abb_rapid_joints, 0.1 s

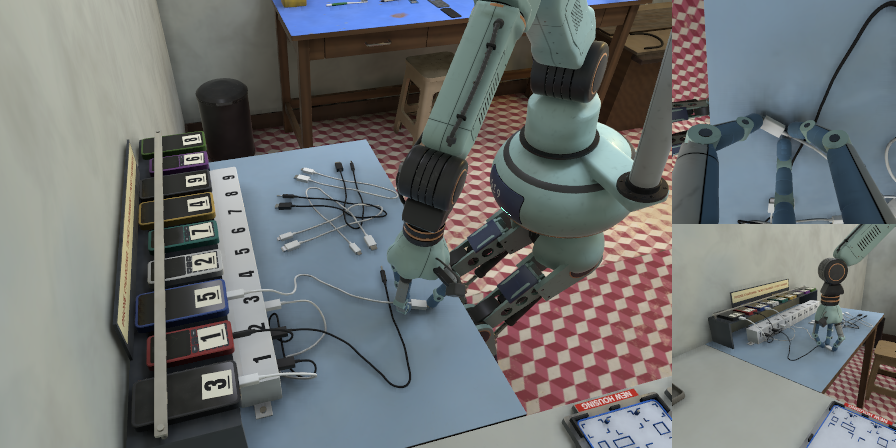R joints -38 33 93 -11 46 61, 406 331 19, 2 -1 -100, 96 -28 3, 26, tips 0 -36 146, 12 7 146, -12 7 147. Torso joints 203. Base. Camera 659 833 672, -18 -73 -66, -97 24 0
MoveAbsJ [-38.3,33.1,92.8,-10.6,45.7,61.4], vmax, fine, tool0;
g_MoveTo 26.3;
Set_thumb [0.0,-35.8,146.3];
Set_index [11.9,7.0,146.5];
Set_middle [-11.9,7.1,146.7];
Set_torso [203.3];
Set_base [0.0,0.0,0.0];

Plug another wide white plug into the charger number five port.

MoveAbsJ [-38.3,33.4,92.9,-10.7,45.2,61.5], vmax, fine, tool0;
g_MoveTo 26.6;
Set_thumb [0.0,-36.0,146.4];
Set_index [11.6,6.7,146.3];
Set_middle [-11.9,7.2,146.2];
Set_base [0.1,0.0,0.0];
